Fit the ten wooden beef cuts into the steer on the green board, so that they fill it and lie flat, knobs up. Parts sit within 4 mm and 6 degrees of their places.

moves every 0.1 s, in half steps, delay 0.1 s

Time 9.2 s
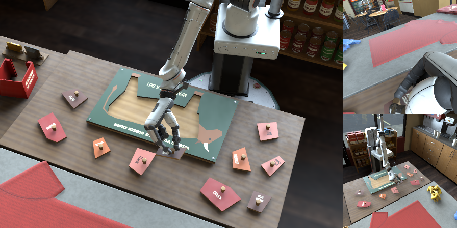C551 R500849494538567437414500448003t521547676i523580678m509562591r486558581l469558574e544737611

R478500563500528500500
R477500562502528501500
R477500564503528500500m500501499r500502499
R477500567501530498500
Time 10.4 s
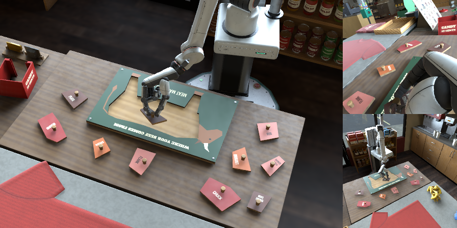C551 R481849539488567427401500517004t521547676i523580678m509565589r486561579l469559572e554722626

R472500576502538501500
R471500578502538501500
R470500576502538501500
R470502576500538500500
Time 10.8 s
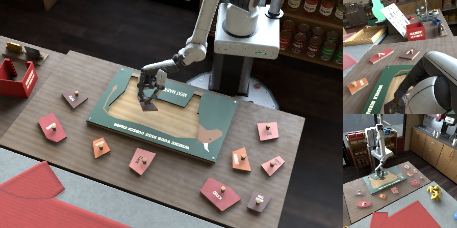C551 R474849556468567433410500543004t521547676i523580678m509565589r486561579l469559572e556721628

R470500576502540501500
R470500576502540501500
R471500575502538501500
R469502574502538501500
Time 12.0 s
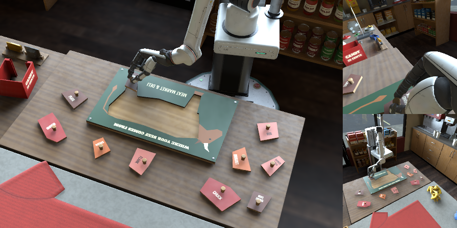C551 R458856591437567462448500586004t521547676i523580678m509565589r486561579l469559572e549725624

hold
hold
R502498501t503514496i502487496
hold
hold
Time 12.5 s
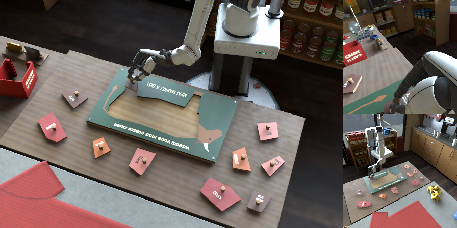C551 R458856591437567462449500586004t522547676i523580678m509564589r486561579l469559572e548725624

R502500501
hold
hold
hold
R501502493502492501500
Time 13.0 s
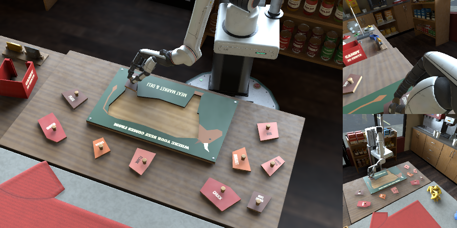C551 R458856591437567462449500586004t523547676i523580678m509564589r486561579l469559572e548725624

R499506489502486501500
R501510493500490500500
R501510498
R502508501
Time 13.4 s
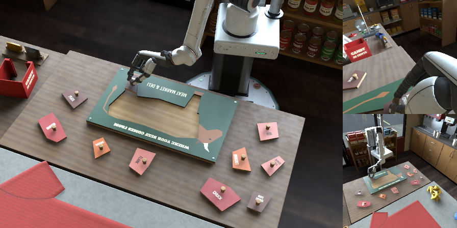C551 R458858589439567458443499582004t523547676i523580678m509564589r486561579l469559572e547726624

R500508503
R500508503
R502508504
R502506507
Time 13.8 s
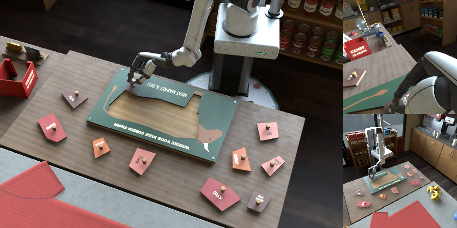C551 R458860590439567458443499582004t523547676i523580678m509564589r486561579l469559572e546727622

R504506508t500514496
R502504507
R502502504
hold
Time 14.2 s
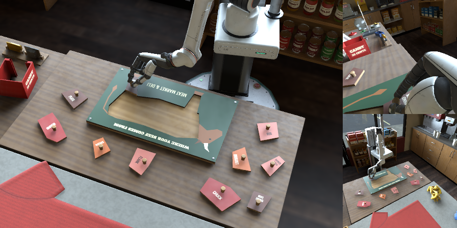C551 R458862591439567458443499582004t522547676i523580678m509564589r486561579l469559572e545728622

hold
Rt500507498i501493498
R502496501t500499500i500499500
Ri500501500
R502492501t500498500i500501500
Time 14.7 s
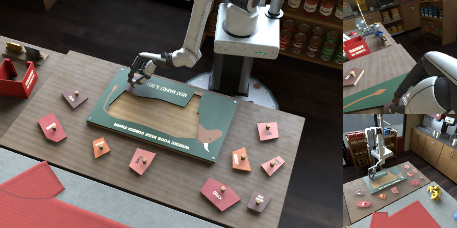C551 R458862591439567458443499582005t522546676i523581678m509564589r486561579l469559572e545728622

R503474503t500498500i500502500
R500456503500502500500t500498500i499503500
R470456493500512500500t500492500i499512500m500497504r500498505l501498505
R434470479500524500500t500487501i499517500m500499505l500498505
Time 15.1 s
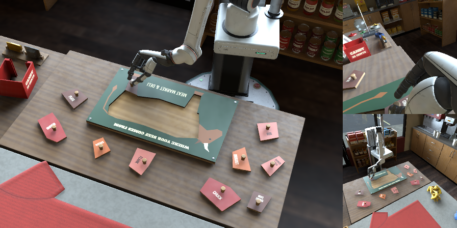C551 R458857591439567458443499582009t522544676i523583678m509564589r486561579l469559572e548725625

R412488471500530500500i499515500m500498511r500497509l501497508
R406496468500532500500t499495500m500499507r500499506l500499505
R405500467500532500500m500500504l500500504
R406500468500530500500t500501500m499500503r500500503l501500502
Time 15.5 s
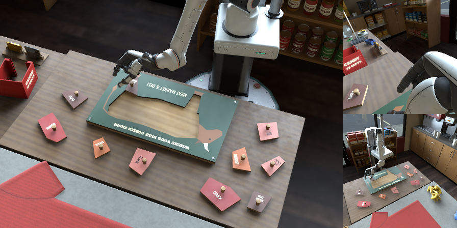C551 R440853586432568472461500592028t522532677i521600678m509562599r486558588l469556580e542731620

R410500471500530500500r500500503l501500502
R417500474499528502500m500500503r500500503l501500502
R425502474500524503500m500500503r500500503l500500502
R434506479500520503500m500500503
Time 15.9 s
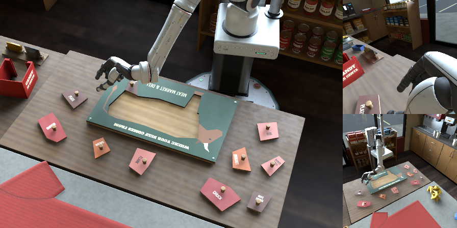C551 R420853581428568488483500599027t521533677i521601678m509561601r486558591l470556582e530747611

R450512484499514502500m500500503r500499502l500499501
R467514490497510503500m500501502l501499501
R484510494
R494506498
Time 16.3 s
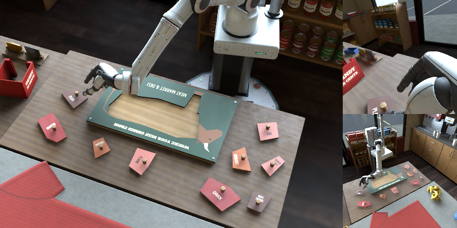C551 R409856577427568497496500600027t521533677i521601678m509561605r486557594l469556584e523762606

R500500500499500502500
R502498501
hold
hold
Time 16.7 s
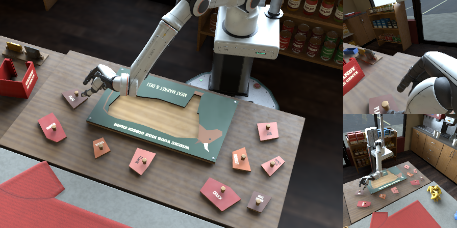C551 R408857577426568498497500600028t521533677i521601678m509562605r486557594l470555585e522764606

R482502500t500506500i500494500
R464510499
R460518501t500506500i500494500
R467520501t500505500i500493500
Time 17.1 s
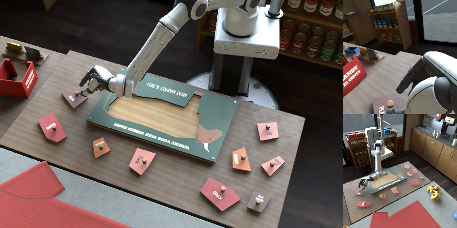C551 R402859576427568498497500600020t522538677i522596678m509562605r486557594l470555585e520768606

R479518500t500505500i500494500
R489514501t499505500i500493500
R497508500t499505500i500493500
Rt500505500i501493500
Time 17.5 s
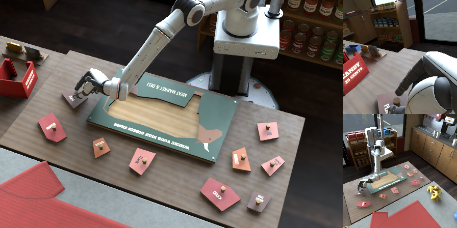C551 R398863576427568498497500600011t521544677i522589679m509562605r486557594l470555585e517775605

Rt500505500i501493500
Rt500505500i501493500
Rt500502499i500497499
Rt501507498i501492497m500500498r500500498l500500499
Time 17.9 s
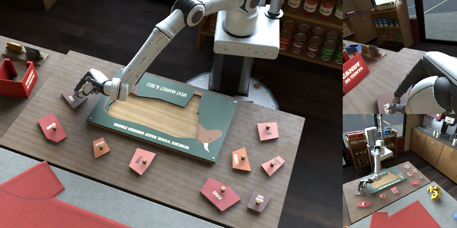C551 R398863576426568497497500600004t521547677i523583680m509562605r486557594l470555585e517776605

Rt501513496i502487495m500499495r500500496l501500496
Rt502516495i503485495r500500496
Rm500500495r500500496l501501496
Rt501516495i502484495m500500495r500500496l501501496
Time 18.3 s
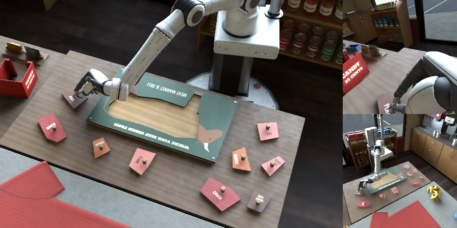C551 R398864576426568497497500600002t522549677i523581678m509561601r486557590l470555581e517776605

R502496501r500500496
R502494501m500500496r499501496l500501497
Rm500500496r499501496l500501497
hold
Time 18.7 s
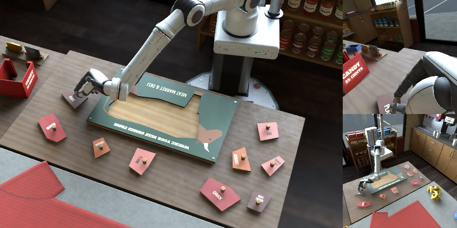C551 R398863576426568497497500600002t521549676i522581679m509562596r486557585l470557577e517776605

Rm500500496r500501496l500501497
hold
R503484503m500501497l500501498
R504460501m500501497r500502498l500501498
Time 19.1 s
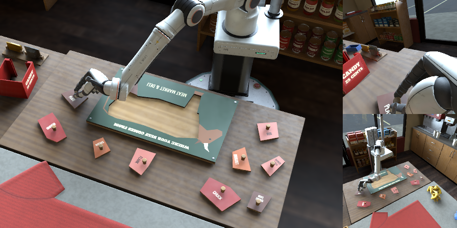C551 R398863576426568497497500600002t521549676i522581679m509562591r486558581l469558574e517776605

R508440499500492500500
R518436500500480500500
R528444500500470500500t503515495m500501500r499502499
R534464500500466500500
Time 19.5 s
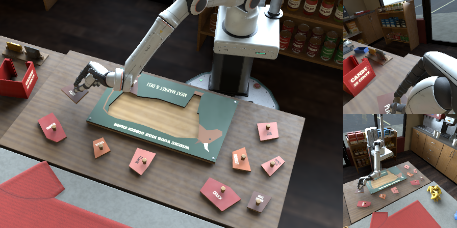C551 R400851575427567490486500599003t521549676i522581679m509563589r486560580l469559572e520764608

R534482500500464500500
R534492500498464499500
R534494500498464499500
R534496500500464500500
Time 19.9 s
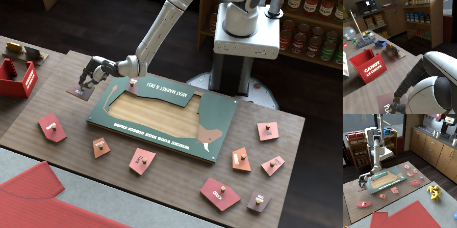C551 R408848574432567470460500592003t521549676i522581679m509564589r486561579l469559572e527746615

R534496500500462500500
R533496499498462499500
R530496499498466499500
R527496499500468500500
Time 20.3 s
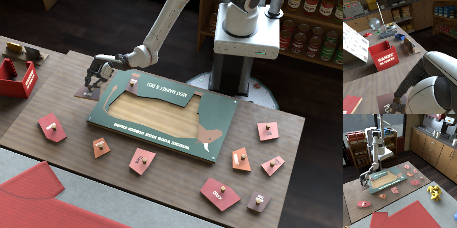C551 R415848572443568453436500577003t521549676i522581679m509564589r486561579l469559572e532736623

R527496499500468500500
R525496498497470500500
R524496497497472500500
R520496498500472500500
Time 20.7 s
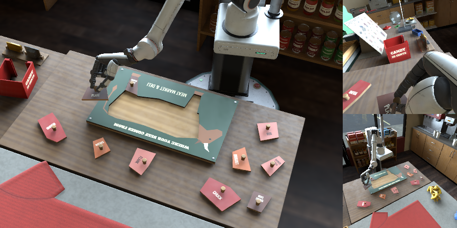C551 R422848571455568441420500560003t521549676i522581679m509564589r486561579l469559572e534732629

R518496497500474500500
R518496497497476500500
R519496496497476500500
R518494497497476500500
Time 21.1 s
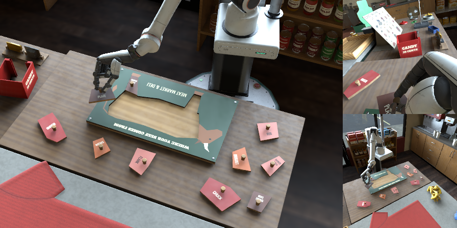C551 R427849570468568434410500544003t521549676i522581679m509564589r486561579l469559572e534729633

R518494497499474502500
R518496497500476500500
R518496494498476499500
R518494494497474500500
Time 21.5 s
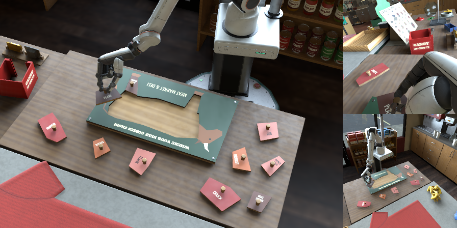C551 R431848569480568430404500528003t521549676i522581679m509564589r486561579l469559572e534728637

R519496496497472500500
R521496497498472499500
R521496494500470500500
R523494491499468502500
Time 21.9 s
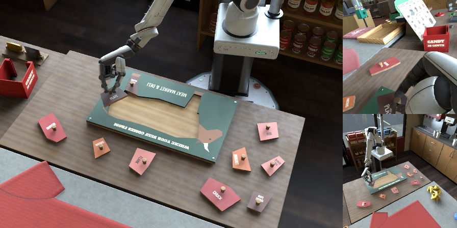C551 R436848568494568427400501508003t521549676i522581679m509564589r486561579l469559572e532728641

R526496491497466500500
R529496490497464500500
R529496490498462499500
R529496490498460499500
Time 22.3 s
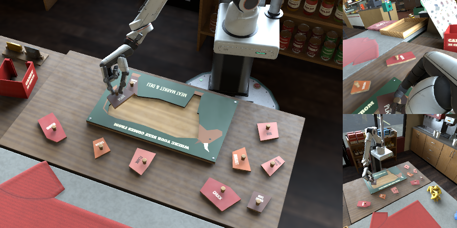C551 R443848566513568428401500483003t521549676i522581679m509564589r486561579l469559572e529729643

R529498490497460500500
R530496489497462500500
R530494489498462499500
R530496489498460499500
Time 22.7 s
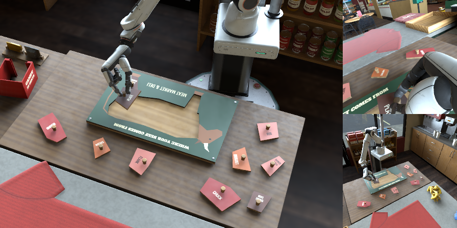C551 R451848564533568434410500456003t521549676i522581679m509564589r486561579l469559572e525733645

R530496489497460500500
R532496487497462500500
R532496487497462500500
R532496487500462500500
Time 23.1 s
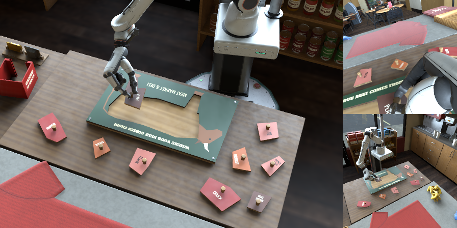C551 R458848562550568446427500432003t521549676i522581679m509564589r486561579l469559572e520737644

R532498487500462500500
R533498486498462499500
R533498486498462499500
R533496486498462499500
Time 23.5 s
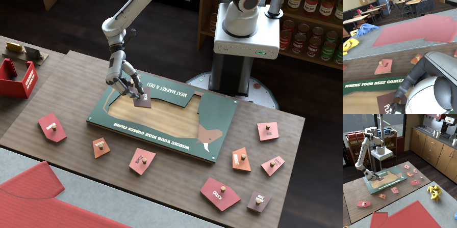C551 R466848560564568463449501414003t521549676i522581679m509564589r486561579l469559572e515743641

R533496486498462499500
R534498487498462499500
R536498486498464499500
R536498486498464499500
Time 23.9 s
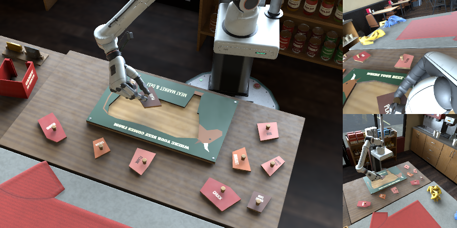C551 R473848558572568483476501403003t521549676i522581679m509564589r486561579l469559572e512751635

R534498487498462499500
R534498487498462499500
R536498486498464499500
R538498485498464499500
